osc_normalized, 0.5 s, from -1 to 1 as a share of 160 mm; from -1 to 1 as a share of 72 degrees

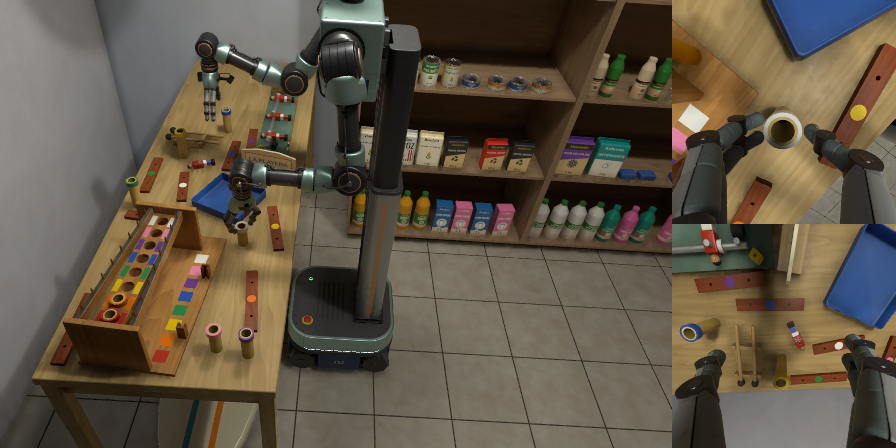R 528 -209 250, 0 0 -100, 0 100 0, 126, tips 0 -75 146, 12 74 147, -12 74 147. L 363 246 87, 9 -13 -99, -83 -55 0, 43, tips 0 31 146, 12 -30 147, -12 -30 147. Base. Camera 78 1501 1260, -1 -74 -67, -100 -3 5

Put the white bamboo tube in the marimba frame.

[0.000, 0.000, 0.000, 0.000, 0.000, 0.000, -1.00, 0.000, 0.000, 0.000, 0.000, 0.000, 0.000, 0.000, 0.000, 0.000, 0.001, 0.002, -0.016, 0.000, 0.000, 0.000, 0.70, 0.000, -0.089, -0.022, 0.000, 0.068, -0.016, 0.000, 0.065, -0.012, 0.000, 0.000, 0.000]
